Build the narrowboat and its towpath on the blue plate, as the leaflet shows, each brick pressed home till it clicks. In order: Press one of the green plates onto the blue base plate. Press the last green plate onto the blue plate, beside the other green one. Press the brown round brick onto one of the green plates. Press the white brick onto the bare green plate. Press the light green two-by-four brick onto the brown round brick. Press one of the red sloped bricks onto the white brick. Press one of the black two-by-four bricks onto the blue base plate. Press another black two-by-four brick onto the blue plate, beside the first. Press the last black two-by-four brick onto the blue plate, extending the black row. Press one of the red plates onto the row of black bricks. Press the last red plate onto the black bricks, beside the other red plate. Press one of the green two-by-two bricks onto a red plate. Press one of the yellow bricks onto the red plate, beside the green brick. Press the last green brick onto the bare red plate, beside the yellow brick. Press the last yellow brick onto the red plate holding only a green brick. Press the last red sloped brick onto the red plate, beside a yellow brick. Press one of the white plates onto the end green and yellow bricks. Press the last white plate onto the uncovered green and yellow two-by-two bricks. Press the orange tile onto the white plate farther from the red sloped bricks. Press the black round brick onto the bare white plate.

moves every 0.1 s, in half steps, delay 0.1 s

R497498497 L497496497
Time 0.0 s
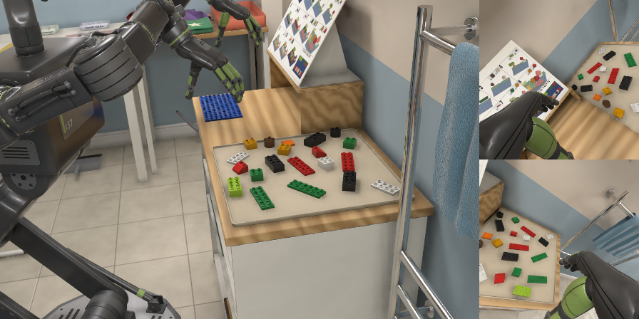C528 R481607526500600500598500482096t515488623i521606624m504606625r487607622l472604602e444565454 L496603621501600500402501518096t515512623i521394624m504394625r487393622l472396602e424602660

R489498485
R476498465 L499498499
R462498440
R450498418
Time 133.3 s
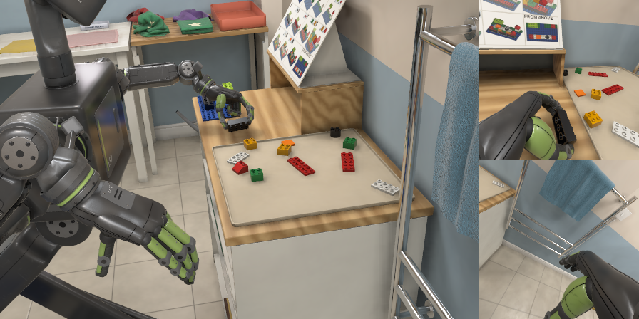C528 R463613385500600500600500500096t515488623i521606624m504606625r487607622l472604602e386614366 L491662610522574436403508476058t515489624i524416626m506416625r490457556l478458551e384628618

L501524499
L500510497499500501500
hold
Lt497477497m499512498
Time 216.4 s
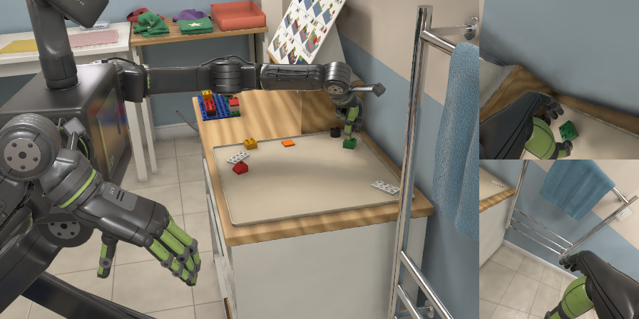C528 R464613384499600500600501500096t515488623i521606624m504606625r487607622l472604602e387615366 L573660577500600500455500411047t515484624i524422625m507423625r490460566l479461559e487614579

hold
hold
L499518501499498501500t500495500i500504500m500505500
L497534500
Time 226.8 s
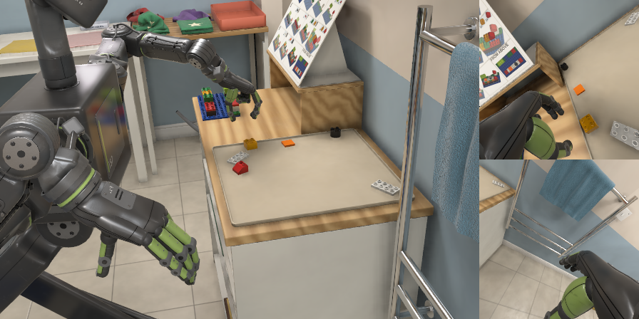C528 R463613384500600500600500500096t515488623i521606624m504606625r487607622l472604602e387615366 L499651591501600501405501469046t515484624i524423625m506422625r490460566l479461560e413601629

L518554460
L508544485
L500526497
hold
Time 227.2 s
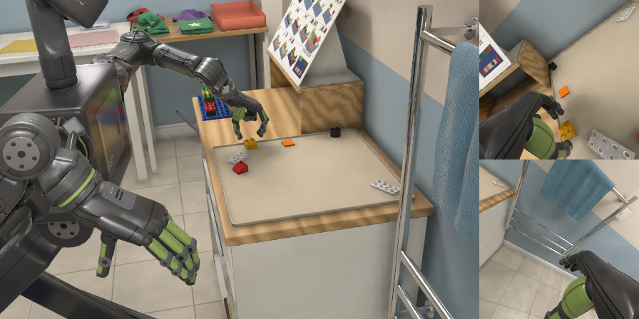C528 R463613384500600500600500500096t515488623i521606624m504606625r487607622l472604602e387615366 L501660585500600500405500468046t515484624i524423625m506422625r490460566l479461560e420604629

hold
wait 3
L503500503
hold
hold
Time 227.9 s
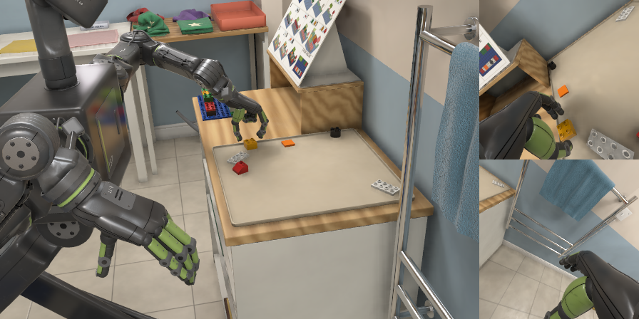C528 R463613384500600500600500500096t515488623i521606624m504606625r487607622l472604602e387615366 L501661585500600500405500469046t515484624i524423625m506422625r490460566l479461560e420604629

hold
L501514504t500495500i500505500m500505500
L502526509
L503524506i500504500m500505500
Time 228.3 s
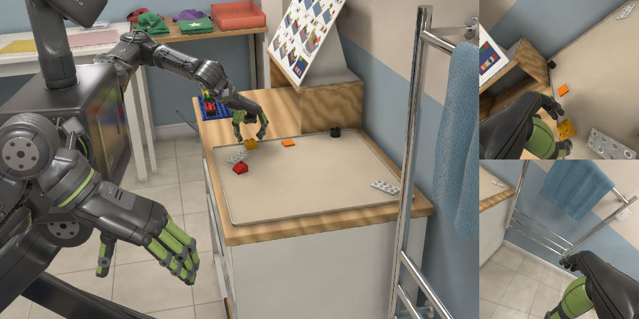C528 R463613384500600500600500500096t515488623i521606624m504606625r487607622l472604602e387615366 L501663586500600500405500469041t515481624i524426625m506425625r490460566l479461560e420604629

L503514503t500497500i500504500m500505500
L501508499t500497500i500504500m500505500
Lt500497500i500504500m500505500
Lt500496500i500504500m500505500
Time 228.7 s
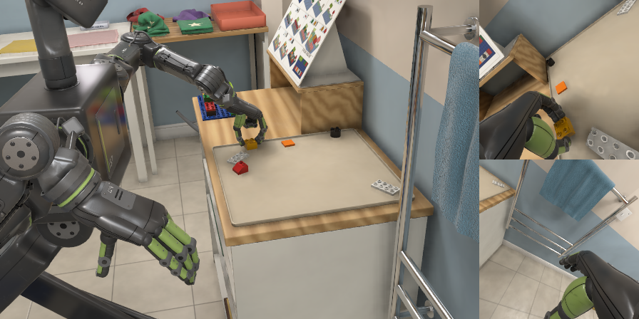C528 R463613384500600500600500500096t515488623i521606624m504606625r487607622l472604602e387615366 L501666587500600500405500469031t515477624i524431625m506431625r490460566l479461560e420605629

Lt500501500i500504500m500502500
Lt501494499m500503499
Lt502477493i498509497m500511495r500500498l500499498
Lt504462485i497516494m499517492r500500497l501500497
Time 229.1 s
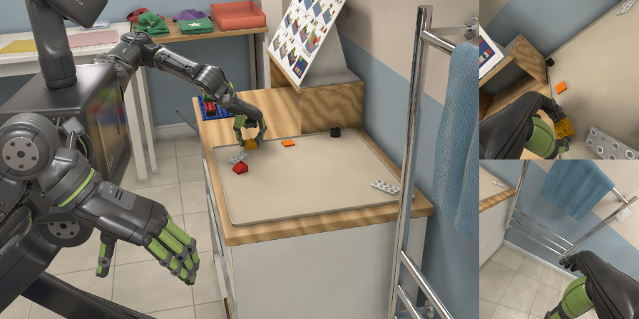C528 R463613384500600500600500500096t515488623i521606624m504606625r487607622l472604602e387615366 L501666587500600500405500469028t515477624i524434625m506434625r490460566l479461560e420605629

Lt505459482i497519493m499520491r500500497l501500497
L503496500i498521493r500500497l501499497
L503478500m500521491r500500497l501500498
L501454501500502500500i497521492r500500497l500500498
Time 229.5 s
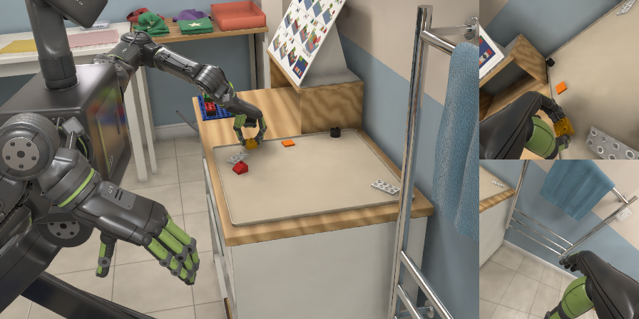C528 R463613384500600500600500500096t515488623i521606624m504606625r487607622l472604602e387615366 L501665587500600500405500469025t515474624i524434625m506434625r490460562l479460556e420605629

L496432514r500500497l500500498
L489424529500502500500
L478440556500504500500t504460482r500499498l500499498
L468464578500506500500
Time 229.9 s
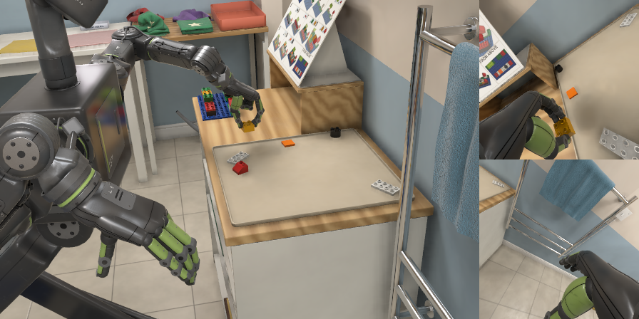C528 R463613384500600500600500500096t515488623i521606624m504606625r487607622l472604602e387615366 L499651591500600500404500470025t515474624i523434625m507434625r490460559l479460553e415602629

L463482590500506500500e403468488
L460494593500506500500r499499499l500499499
L460498593499508499500
L463500593500508500500
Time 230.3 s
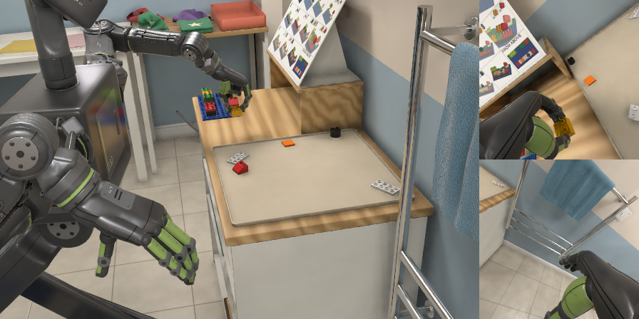C528 R463613385500600500600500500096t515488623i521606624m504606625r487607622l472604602e387615366 L491648610500600500403500475025t515474624i523434625m507434625r490459557l478459552e396595626

L463500593500506500500r500499499
L462500592500506500500e454494482
L460500593501508499500e462504485
L460500593501508499500e475510490
